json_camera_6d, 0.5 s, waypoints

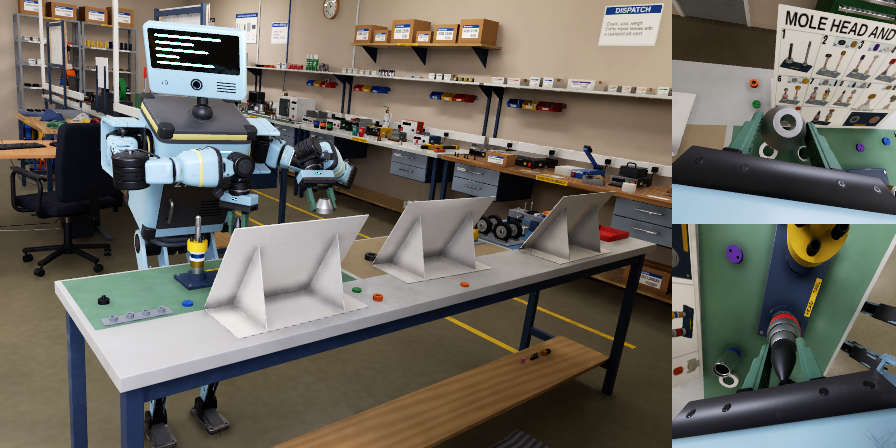R -303 23 1698, -8 96 25, -91 -18 38, 33. L -38 -53 1691, 25 89 -39, -88 4 -47, 57. Base. Camera 1438, 9 -96 -25
{"right": {"position": [-0.303, 0.023, 1.698], "rotation": [-0.415, 0.198, -0.888, -0.906, -0.178, 0.384], "gripper": 0.033}, "left": {"position": [-0.038, -0.053, 1.691], "rotation": [0.400, -0.458, -0.794, -0.883, 0.040, -0.468], "gripper": 0.057}, "base": [0.000, 0.000, 0.000]}

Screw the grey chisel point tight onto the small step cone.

{"right": {"position": [-0.304, 0.024, 1.697], "rotation": [-0.409, 0.192, -0.892, -0.909, -0.173, 0.380], "gripper": 0.048}, "left": {"position": [-0.039, -0.054, 1.691], "rotation": [0.399, -0.459, -0.793, -0.883, 0.040, -0.468], "gripper": 0.047}, "base": [0.000, 0.000, 0.000]}
